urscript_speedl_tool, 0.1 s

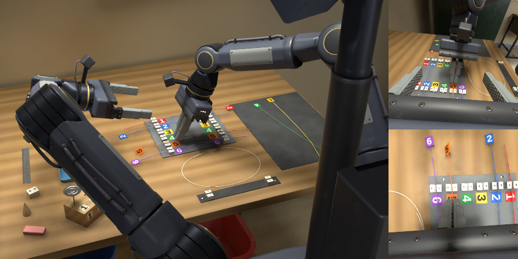R -45 779 1167, -38 92 -7, -37 -8 93, 1. L -139 668 1142, 89 31 33, 35 -1 -94, 110. Base. Camera 807, -1 55 84, 100 1 0

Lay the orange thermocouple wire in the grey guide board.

speedl(in_tool([0.001, -0.005, 0.003, -0.02, -0.27, 0.02]), a=5) # right
rq_move(243) # right
speedl(in_tool([0.000, 0.000, 0.000, 0.00, 0.00, 0.00]), a=5) # left
rq_move(0) # left
set_base([0.000, 0.000, 0.00])
